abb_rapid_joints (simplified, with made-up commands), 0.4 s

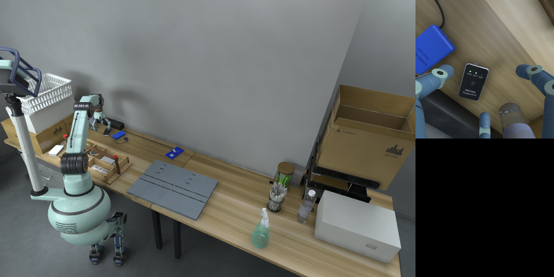R joints -11 51 51 -1 69 -71, 621 133 89, -4 1 -100, 12 99 0, 99, tips 0 -57 146, 50 29 147, -50 29 147. Torso joints 199. Base. Camera -1105 -770 1329, 80 2 -60, 6 -100 4
MoveAbsJ [-11.4,51.1,51.4,-1.4,69.2,-71.5], v10, fine, tool0;
g_MoveTo 98.9;
Set_thumb [0.0,-57.4,146.3];
Set_index [49.8,28.9,146.9];
Set_middle [-49.6,28.7,146.6];
Set_torso [198.7];
Set_base [0.0,0.0,0.0];

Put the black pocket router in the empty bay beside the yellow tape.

MoveAbsJ [-10.9,62.1,35.1,-2.1,72.6,-83.4], v200, fine, tool0;
g_MoveTo 99.0;
Set_thumb [0.0,-56.9,147.0];
Set_index [50.1,29.0,146.9];
Set_middle [-49.9,28.9,146.6];
